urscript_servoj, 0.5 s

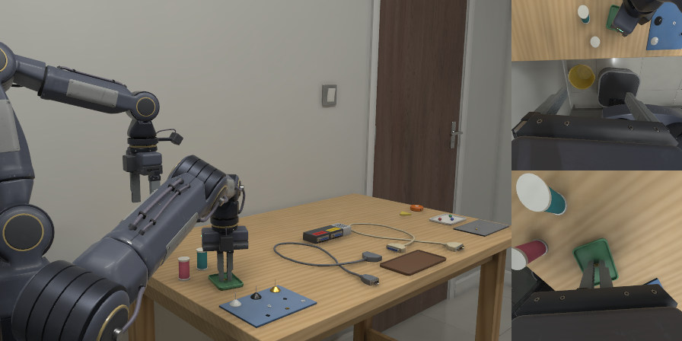R joints -38 84 14 34 -29 78 -15, 520 219 819, 0 0 -100, 92 -40 0, 8. L joints -2 -3 -1 109 -21 75 7, 344 284 1017, 0 0 -100, 0 -100 0, 110. Torso joints 454. Camera -74 -827 1291, 54 82 -17, 84 -55 0
servoj([-0.6603, 1.4687, 0.2357, 0.5922, -0.5134, 1.3587, -0.2675]) # right
rq_move(235) # right
servoj([-0.0287, -0.0511, -0.0112, 1.9072, -0.3634, 1.3095, 0.1175]) # left
rq_move(0) # left
set_torso([0.454])

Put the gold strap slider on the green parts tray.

servoj([-0.6593, 1.4762, 0.2350, 0.5859, -0.5132, 1.3595, -0.2689]) # right
rq_move(208) # right
